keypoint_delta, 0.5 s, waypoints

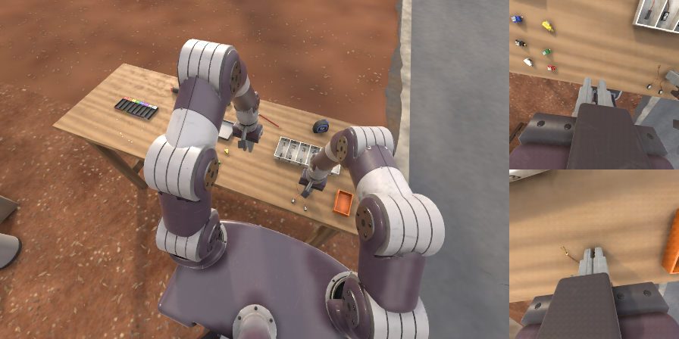R 225 821 376, 0 100 1, 93 0 -37, 5. L -25 657 481, -1 100 -1, 94 0 -35, 12. Camera 839, 0 86 50, 100 0 0

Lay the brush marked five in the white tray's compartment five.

R488414443495500499503500496 L499500498501499503501499503
